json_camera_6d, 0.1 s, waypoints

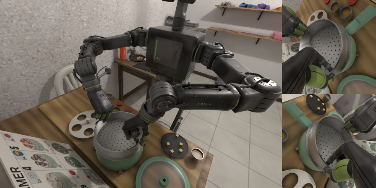R -164 107 550, -28 82 51, 82 48 -32, 0, tips 15 38 124, 16 55 126, 6 45 63, -9 42 56, -22 41 51. L -6 176 474, 7 95 31, 82 12 -55, 0, tips 16 -37 124, 16 -56 125, 6 -45 63, -10 -43 56, -22 -41 51. Base. Camera 1378, 8 -80 -59
{"right": {"position": [-0.164, 0.107, 0.550], "rotation": [0.504, -0.322, 0.801, 0.817, 0.480, -0.320], "gripper": 0.000, "thumb": [0.015, 0.038, 0.124], "index": [0.016, 0.055, 0.126], "middle": [0.006, 0.045, 0.063], "ring": [-0.009, 0.042, 0.056], "little": [-0.022, 0.041, 0.051]}, "left": {"position": [-0.006, 0.176, 0.474], "rotation": [0.563, -0.294, 0.773, 0.823, 0.118, -0.555], "gripper": 0.000, "thumb": [0.016, -0.037, 0.124], "index": [0.016, -0.056, 0.125], "middle": [0.006, -0.045, 0.063], "ring": [-0.010, -0.043, 0.056], "little": [-0.022, -0.041, 0.051]}, "base": [0.000, 0.000, 0.000]}

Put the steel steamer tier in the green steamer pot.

{"right": {"position": [-0.164, 0.107, 0.550], "rotation": [0.503, -0.322, 0.802, 0.817, 0.481, -0.319], "gripper": 0.007, "thumb": [0.015, 0.032, 0.124], "index": [0.015, 0.063, 0.125], "middle": [0.006, 0.044, 0.069], "ring": [-0.009, 0.041, 0.065], "little": [-0.021, 0.039, 0.058]}, "left": {"position": [-0.005, 0.175, 0.474], "rotation": [0.568, -0.290, 0.770, 0.820, 0.118, -0.561], "gripper": 0.006, "thumb": [0.016, -0.031, 0.124], "index": [0.016, -0.062, 0.125], "middle": [0.006, -0.043, 0.071], "ring": [-0.010, -0.040, 0.063], "little": [-0.021, -0.039, 0.058]}, "base": [0.000, 0.000, 0.001]}
